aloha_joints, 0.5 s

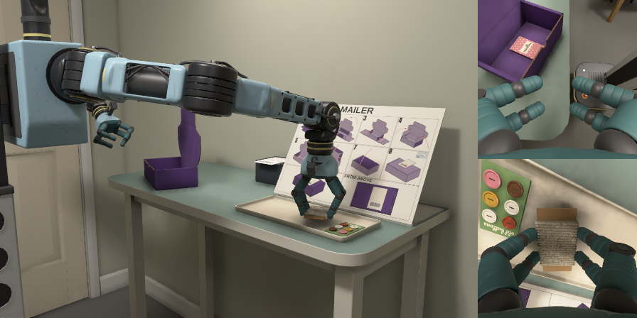R joints 76 69 -87 69 89 -79 -115, 490 -511 833, 0 0 -100, -43 90 0, 46, tips 19 -31 131, 19 31 131, -19 31 131, -19 -32 131. L joints 100 93 -113 119 131 -60 12, 372 240 921, 5 -74 -67, -100 -6 0, 30, tips 19 23 109, 19 -23 109, -19 -23 109, -19 23 109. Torso joints 655. Base. Camera -304 -1105 1126, 66 73 -17, 74 -67 0
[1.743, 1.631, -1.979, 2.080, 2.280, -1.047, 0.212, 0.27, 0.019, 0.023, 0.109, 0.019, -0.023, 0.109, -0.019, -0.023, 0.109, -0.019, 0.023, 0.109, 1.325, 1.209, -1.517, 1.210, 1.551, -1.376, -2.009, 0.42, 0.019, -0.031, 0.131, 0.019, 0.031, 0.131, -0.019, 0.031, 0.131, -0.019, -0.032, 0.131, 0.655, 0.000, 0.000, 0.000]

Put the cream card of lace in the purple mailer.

[1.748, 1.634, -1.974, 2.083, 2.280, -1.054, 0.220, 0.27, 0.019, 0.023, 0.109, 0.019, -0.023, 0.109, -0.019, -0.023, 0.109, -0.019, 0.023, 0.109, 1.558, 1.291, -1.546, 1.475, 1.563, -1.582, -1.773, 0.28, 0.019, -0.020, 0.128, 0.019, 0.011, 0.126, -0.019, 0.014, 0.127, -0.019, -0.014, 0.127, 0.652, 0.000, 0.000, 0.000]
